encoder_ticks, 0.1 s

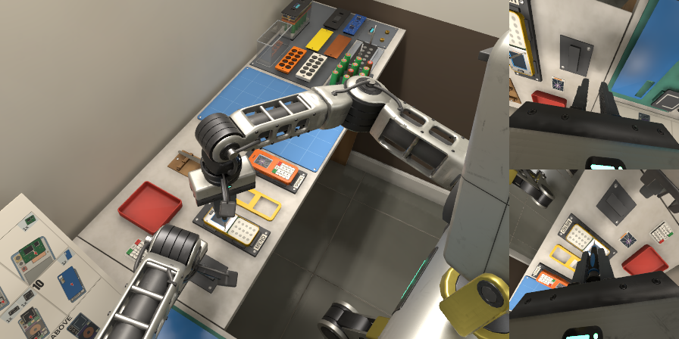R joints 93 6 -82 78 -88 98 -81, 452 31 111, 0 0 -100, 44 90 0, 16. L joints 115 48 -118 117 92 -67 80, 428 177 61, 20 -7 -98, -22 97 -11, 20. Torso joints 303. Base. Camera 160 307 759, 38 -48 -79, -76 -65 3
3110,2118,1110,2938,1045,3167,1125,16,3354,2597,706,3383,3090,1291,2956,20,303,0,0,2048

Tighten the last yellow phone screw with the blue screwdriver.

3109,2120,1112,2940,1043,3170,783,0,3354,2597,706,3383,3090,1291,2956,20,303,0,0,2048
